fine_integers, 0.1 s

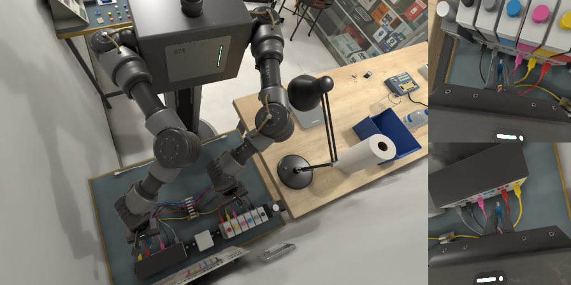R 620 -337 71, 41 -2 -91, -3 -100 1, 11. L 595 50 72, 37 31 -88, 17 -95 -26, 11. Base. Camera 645 -186 1020, -33 22 -92, 32 94 11
62044,-33699,7064,30563,-448,6573,1091,59534,4972,7187,-27842,-1616,-5795,1091,0,0,0

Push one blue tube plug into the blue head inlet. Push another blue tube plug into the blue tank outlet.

63078,-32856,6014,30739,946,6740,0,60602,4563,6192,-27895,-248,-6091,0,19,0,6
